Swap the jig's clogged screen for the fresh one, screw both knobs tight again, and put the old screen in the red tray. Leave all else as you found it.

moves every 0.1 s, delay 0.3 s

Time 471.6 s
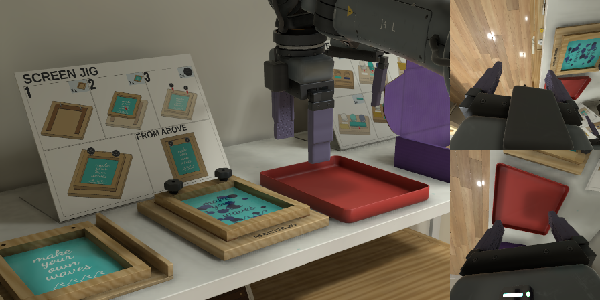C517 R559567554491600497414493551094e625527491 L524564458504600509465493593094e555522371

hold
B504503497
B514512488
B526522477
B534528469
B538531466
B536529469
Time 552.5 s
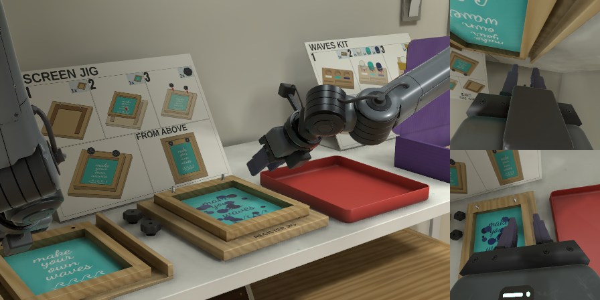C517 R515597541454564561580500560034e619535534 L412601466453560565419500442030e435488396

hold
hold
R500508501 L503508501500501500500
R500517501501500499500 L506516501
R501519501 L506519501
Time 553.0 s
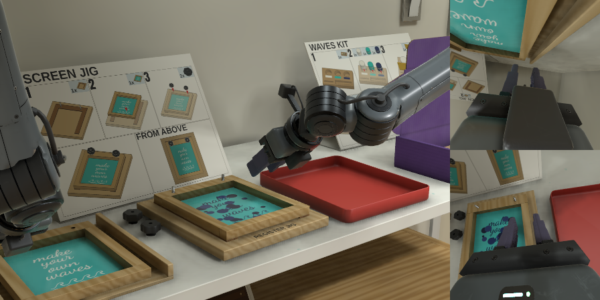C517 R515597541453564561580501560034e619535534 L412601465453560565419500442030e435488396

R500517500 L502518500
R500515500 L500516500
R500512499 L500513500
R500507500 L500507500
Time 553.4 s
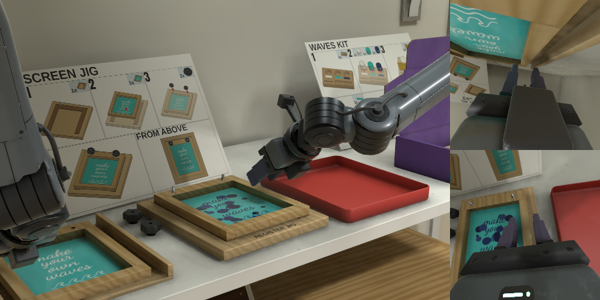C517 R515603541454564561580499560034e618536532 L414606466454560565418500442030e435493400

hold
R500500500
R500500499499500500466 L500500500500501500470
hold
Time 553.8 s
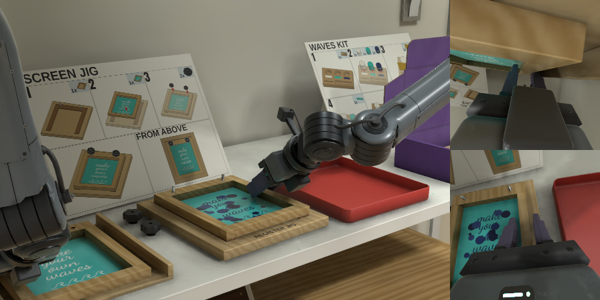C517 R515608541454564561580499560034e617538530 L414612466454560565418500442030e436498403

hold
hold
hold
hold
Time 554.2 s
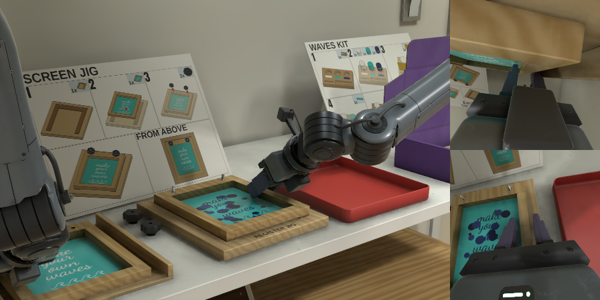C517 R515608541454565561580500560034e617538529 L414612466454560566418500443029e436498403

hold
hold
R500494500 L500494500
R500488500 L500489500
R499486501 L499486501
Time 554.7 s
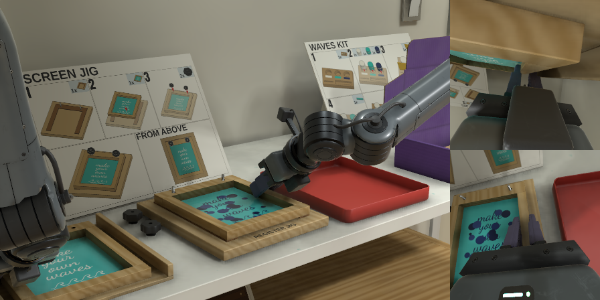C517 R515608541454565561580500560019e617538529 L414612466454560566418500443019e436498403

R500486500 L500485500
R500483500 L500483500501500499500
R499481500 L500481500
R499483501 L500483500
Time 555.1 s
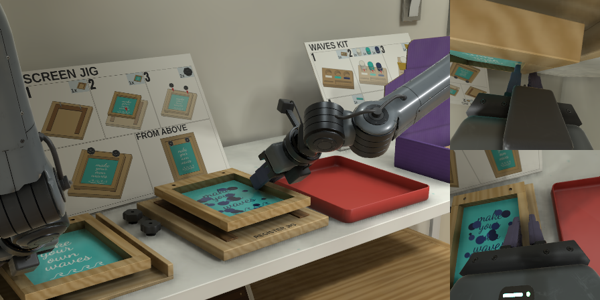C517 R515603541454565561580499561019e618537531 L414607466454560565418499443019e435495401

R500487500 L500487500
R500493500 L500493501
hold
R500499500
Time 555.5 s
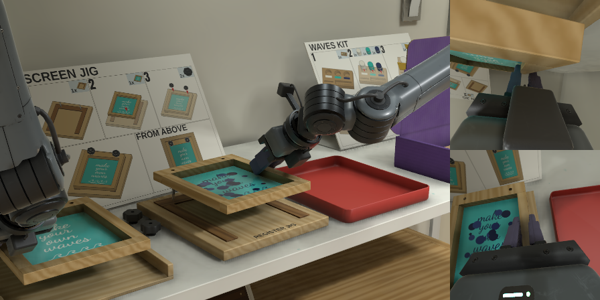C517 R515596541454565561580499560019e618535534 L414601466455560566418500443019e435488396

hold
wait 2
R510501506500501501500 L509499505
R523502513 L520498511
R536502521500501500500e535494506 L532499517500499500500
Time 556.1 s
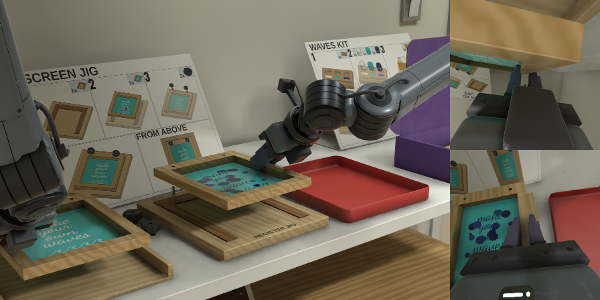C517 R515595541454565561580499560019e619534535 L414599466455560566418500443019e435487395

R543503525500502500500e543491505 L539499520
R547504527 L543498523
R548504528500501501500 L543498523
R548503528500502501500 L543498523501499499500
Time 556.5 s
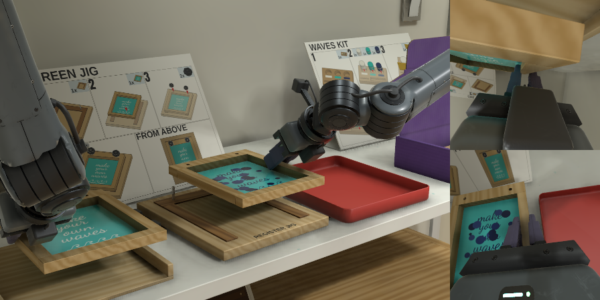C517 R524595547455565562580499559019e628532537 L422598470454560565418500442019e435489397

R548503527500502500500 L543498523e504526525
R547504526 L543498523
R545504525500502500500 L543498524
R538503522 L543499523
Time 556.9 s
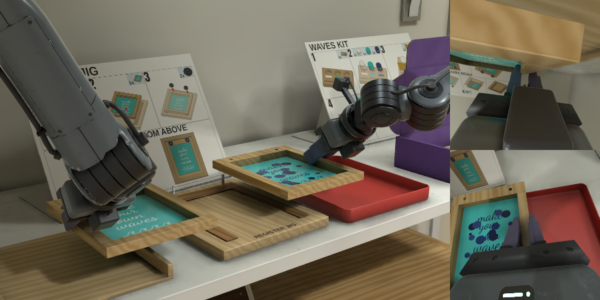C517 R546597559456564563582500557019e648525539 L442598480454560565419500442019e436498404

R531502517 L543498523e521538520
R523501513500501500500 L543497523501499500500e528543512
R516501509 L542498522e534544506
R507500505 L537498520e535539503
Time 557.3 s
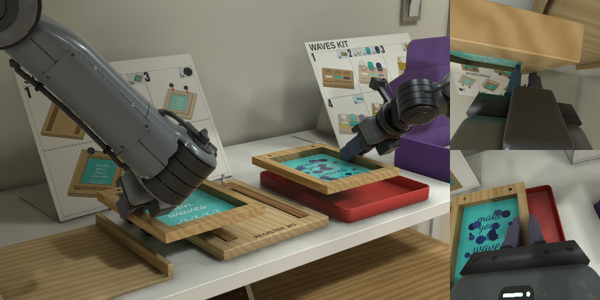C517 R563599569458564564583500555019e663516538 L459597489454560565419500441019e440511416

R502499502 L532498517e534532501
L525499514500500500500e530526500
R500500500 L519502510e524519499
L511505506501500500500e516512497
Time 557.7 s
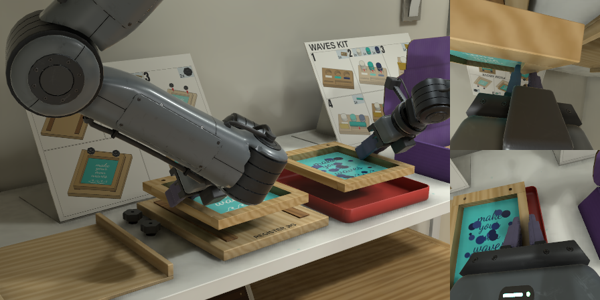C517 R573599574458564564584499555019e668513537 L479596501453560564420500441019e453530419

L505507503e509506495
L502505501e505502494
Le503501494
L500500500
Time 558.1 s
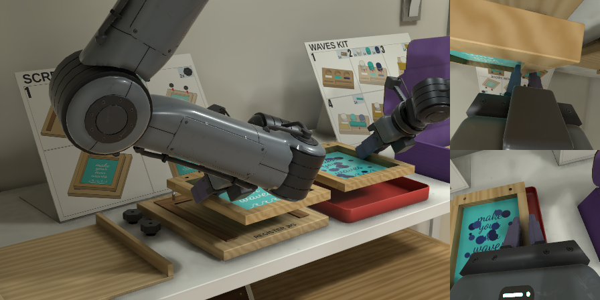C517 R573599574458564564584499555019e668513537 L488597505452560564420500440019e464539419

hold
hold
hold
hold
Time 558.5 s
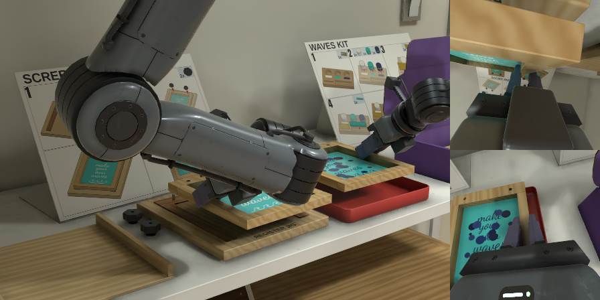C517 R573599574458564564584499555019e668513537 L489599505452560564420500440019e466540417

L494499507e499499498
L488499515e496497500
R499500500500500501500 L485499519
L485499519
L488500515
R500499500 L492501510500501499500
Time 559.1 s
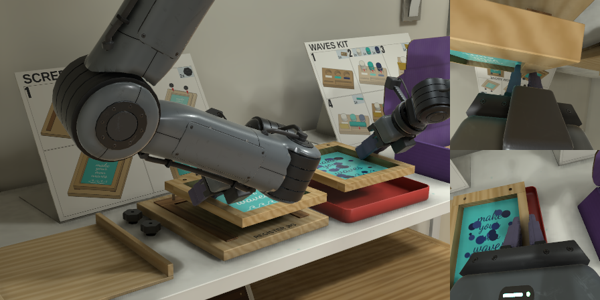C517 R573599574458564564584499555019e668513537 L486599508452560564420500440019e465539417

L496503505
L499504502
L501504500
L501503499
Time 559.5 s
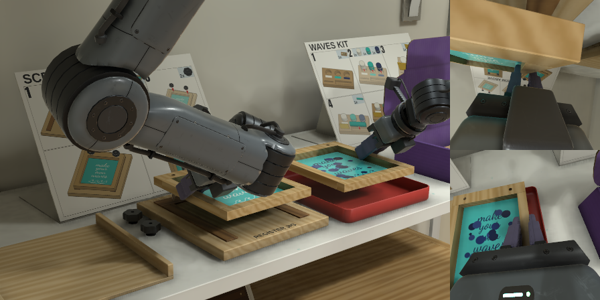C517 R572599574458564564584500555019e668513537 L481599515452560564420500440019e462537419

L500502499
L499502499
L499502501
L500502501
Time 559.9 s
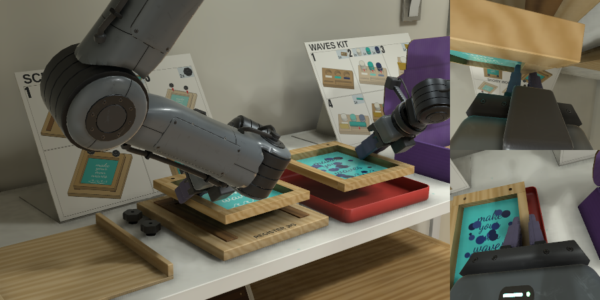C517 R573599574458564564584500555019e668513537 L480601516453560564419500441019e462537419

L502501501499499500500
L503501501
L501501500
L499502498
